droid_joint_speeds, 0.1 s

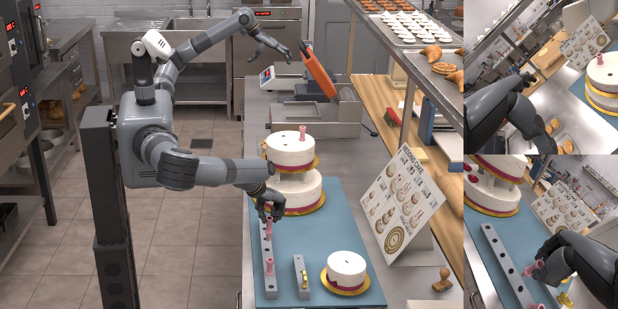R joints 80 103 -95 135 -116 37 -136, 419 -205 194, -1 0 -100, 94 34 -1, 15, tips 17 29 123, 25 61 125, 6 60 125, -13 40 65. L joints 34 96 -5 87 102 -82 -8, 543 511 483, 0 0 -100, -96 27 0, 96, tips 17 37 106, 32 -130 106, 6 -131 107, -20 -130 104. Torso joints 813. Base. Camera 148 -1612 1138, 10 89 -45, 99 -12 -2

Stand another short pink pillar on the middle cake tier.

[0.24, -0.62, 0.37, -0.12, 0.24, 0.46, 0.29, 1.00, 0.000, 0.000, 0.000, 0.001, -0.013, -0.007, 0.000, 0.000, 0.000, 0.000, 0.001, -0.016, -0.08, 0.05, 0.06, 0.04, 0.05, 0.03, 0.01, 0.00, 0.000, 0.000, 0.000, 0.000, 0.000, 0.000, 0.000, 0.000, 0.000, 0.000, 0.000, 0.000, 0.000, 0.000, 0.000, 0.00]
